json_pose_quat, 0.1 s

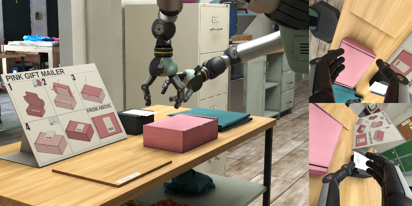R 640 -114 148, 41 83 -39, 66 2 75, 26, tips 0 -22 145, 23 21 147, 0 21 147, -23 21 146. L 522 113 161, 1 0 -100, 92 38 1, 79, tips 0 49 145, 23 -48 147, 0 -48 147, -23 -48 147. Camera -315 1409 433, 55 -82 -18, -83 -56 0
{"right": {"position": [0.640, -0.114, 0.148], "rotation": [0.046, -0.431, -0.712, -0.552], "gripper": 0.026, "thumb": [0.000, -0.022, 0.145], "index": [0.023, 0.021, 0.147], "middle": [0.000, 0.021, 0.147], "ring": [-0.023, 0.021, 0.146]}, "left": {"position": [0.522, 0.113, 0.161], "rotation": [0.006, 0.555, 0.832, 0.002], "gripper": 0.079, "thumb": [0.000, 0.049, 0.145], "index": [0.023, -0.048, 0.147], "middle": [0.000, -0.048, 0.147], "ring": [-0.023, -0.048, 0.147]}}

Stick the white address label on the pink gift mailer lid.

{"right": {"position": [0.653, -0.108, 0.139], "rotation": [0.042, -0.438, -0.708, -0.552]}, "left": {"position": [0.529, 0.119, 0.164], "rotation": [0.039, 0.667, 0.743, 0.037], "gripper": 0.080, "ring": [-0.023, -0.049, 0.147]}}
